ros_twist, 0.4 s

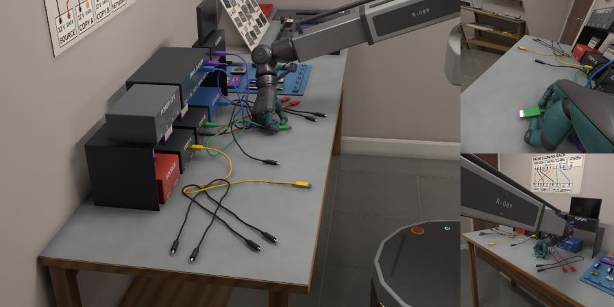R 570 264 -2, -41 -1 -91, 5 100 -4, 11, tips 17 27 104, 17 68 105, 6 37 88, -9 32 79, -18 32 70. Base. Camera 2 1821 777, 38 -80 -46, -91 -41 -4

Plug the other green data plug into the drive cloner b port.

twist: {linear: {x: -0.012, y: -0.003, z: 0.024}, angular: {x: -0.01, y: -0.07, z: 0.11}}
gripper: {position: 0.016}
thumb: {thumb_x: 0.000, thumb_y: 0.000, thumb_z: 0.000}
index: {index_x: 0.002, index_y: -0.012, index_z: -0.004}
middle: {middle_x: 0.000, middle_y: 0.000, middle_z: 0.000}
ring: {ring_x: 0.001, ring_y: -0.003, ring_z: -0.001}
little: {little_x: 0.000, little_y: 0.000, little_z: 0.000}
cmd_vel: {linear: {x: 0.000, y: 0.000}, angular: {z: 0.000}}
